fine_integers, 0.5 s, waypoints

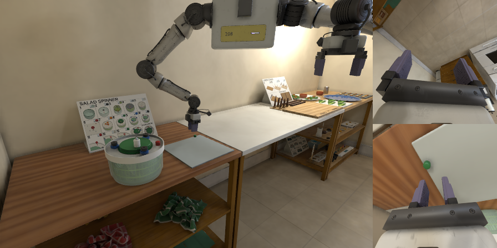R 21 -256 73, 1 -5 -100, 82 57 -2, 32. L 445 270 446, 0 0 -100, 0 100 0, 94. Base. Camera 1170 -84 498, -93 -17 -32, -18 98 -1
2150,-25571,7289,14394,27514,-612,3164,44504,27017,44570,-8,31416,-10,9400,0,0,0

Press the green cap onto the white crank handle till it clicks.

-263,-24690,6427,14040,28035,-55,3163,44490,27007,44517,-7,31419,-4,9400,9,-11,2
